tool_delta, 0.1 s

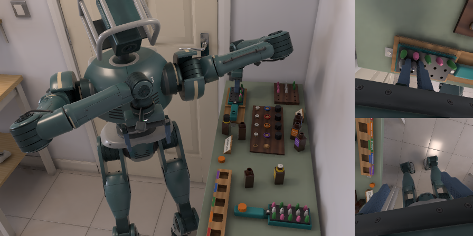R -141 710 799, 0 100 0, -97 0 -23, 110. L 209 904 1359, 0 100 1, -21 1 -98, 14. Base. Camera 952, -5 61 79, 100 7 0

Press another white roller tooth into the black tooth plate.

R500500500 L502500484 B500500500
